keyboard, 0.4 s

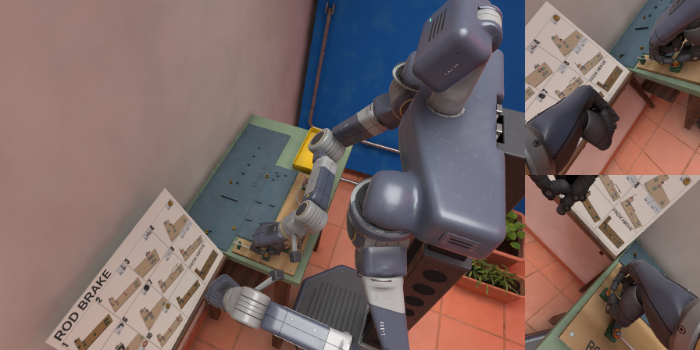R 7 980 518, 0 100 0, -99 0 17, 0, tips 16 35 106, 19 56 108, 7 45 63, -10 42 56, -22 42 51. L -89 940 360, 0 100 0, 66 -1 -75, 0, tips 21 -44 80, 18 -47 124, 6 -44 74, -10 -40 66, -22 -39 60. Base. Camera 1005, 0 76 65, 100 0 0

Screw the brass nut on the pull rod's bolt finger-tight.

R> z3 thumb -4 -19 9 index -3 19 11
